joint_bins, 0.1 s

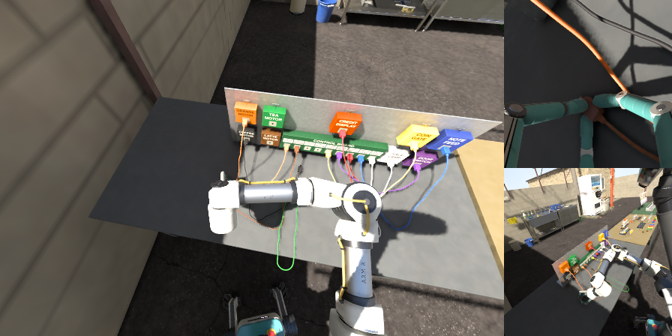R joints 132 20 -95 103 -118 83 86, 743 44 15, 71 0 -71, -71 1 -71, 11, tips 0 -8 198, 13 6 199, -13 5 199. Torso joints 81. Base. Camera 408 -15 745, 45 -8 -89, -18 -98 0

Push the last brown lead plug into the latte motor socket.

130 128 130 127 131 129 126 0 128 128 127 127 127 127 129 128 127 128 128 128 128
